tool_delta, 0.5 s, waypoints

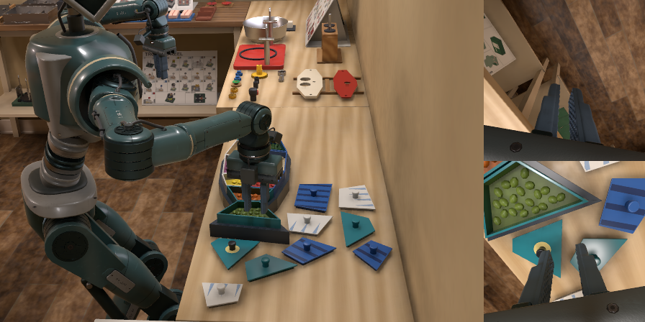R -1 734 1228, 0 100 0, 94 0 -35, 27. L -276 665 1929, 0 100 1, -69 0 72, 12. Base. Camera 847, -2 45 89, 100 4 0

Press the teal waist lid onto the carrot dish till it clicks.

R432542547500500546500 B500500500
